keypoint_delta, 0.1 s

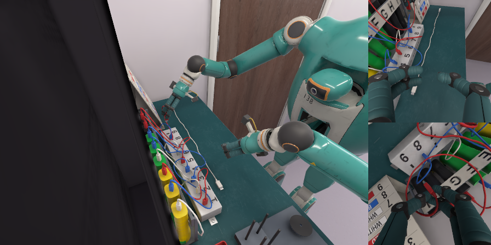R -96 477 624, -56 73 -39, -2 -49 -87, 0, tips 0 -4 145, 12 13 147, -12 2 144. L 143 479 436, -42 72 56, 83 6 55, 24, tips 0 21 129, 12 -20 131, -12 -20 130. Base. Camera 633, -3 65 76, 100 4 0

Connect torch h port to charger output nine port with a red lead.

R498530500500501501500501501t500513493i500485493m500496498 L506488494530528476520528476t500500500i500501500m500500500 B500500500
